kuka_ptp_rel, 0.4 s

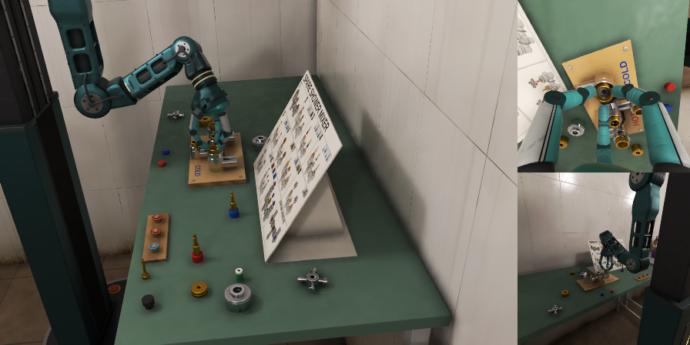R joints -6 -6 126 -30 -91 -139, 371 -24 945, 0 -1 -100, -73 68 -1, 29, tips 0 -23 152, 20 11 153, -20 12 152. Torso joints 786. Base. Camera 519 -1223 1544, -3 86 -50, 100 0 -5

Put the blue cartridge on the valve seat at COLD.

PTP_REL {A1 2.28, A2 1.25, A3 0.70, A4 0.24, A5 -1.49, A6 -1.36}
GRIP(31.7)
SET_thumb({thumb_x 0.0, thumb_y -1.0, thumb_z 0.0})
